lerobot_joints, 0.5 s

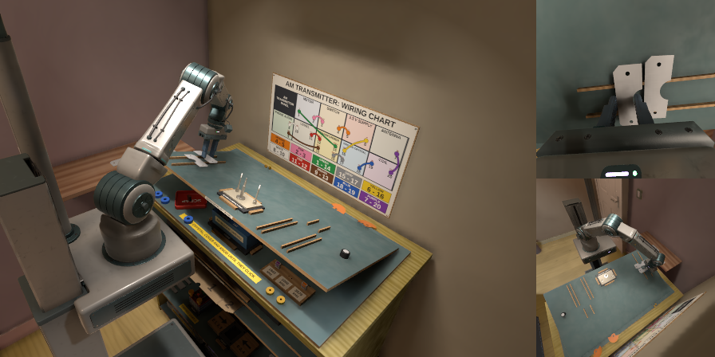R joints -18 53 22 76 -8 69 128, 523 318 959, -32 -1 -95, -95 0 32, 29. Torso joints 594. Base. Camera -189 -739 1700, 59 58 -56, 73 -68 7
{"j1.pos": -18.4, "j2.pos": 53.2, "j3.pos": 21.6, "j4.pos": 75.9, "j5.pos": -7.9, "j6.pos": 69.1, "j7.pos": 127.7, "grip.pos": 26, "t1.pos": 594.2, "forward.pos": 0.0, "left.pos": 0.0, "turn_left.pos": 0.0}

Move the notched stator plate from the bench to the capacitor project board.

{"j1.pos": -18.5, "j2.pos": 53.6, "j3.pos": 21.4, "j4.pos": 76.8, "j5.pos": -7.9, "j6.pos": 67.8, "j7.pos": 127.7, "grip.pos": 21, "t1.pos": 594.2, "forward.pos": -0.1, "left.pos": 0.0, "turn_left.pos": 0.0}
